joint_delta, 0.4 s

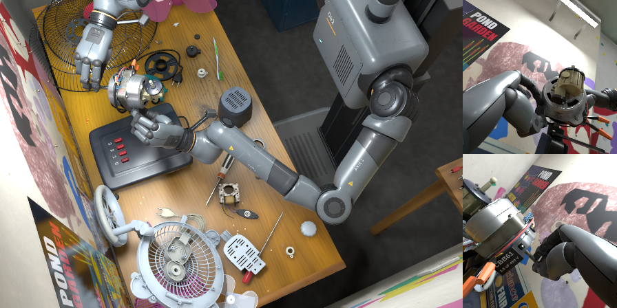R joints 82 49 -53 71 107 -43 -27, 766 -61 400, 36 37 -86, 46 73 50, 2, tips 16 37 123, 24 56 125, 6 55 124, -14 43 56. L joints 44 43 -45 103 112 36 -7, 697 24 371, 60 -79 12, -51 -49 -71, 0, tips 18 -35 108, 24 -52 109, 6 -43 65, -13 -42 57. Torso joints 593. Base. Camera 676 587 1384, -16 -35 -93, -94 33 4

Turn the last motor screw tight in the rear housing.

R500500500500501500500498t504517494i499489495m500495498r500500500 L466431540501556547564501t500504500i500496500m500500501r500500500 B500500500
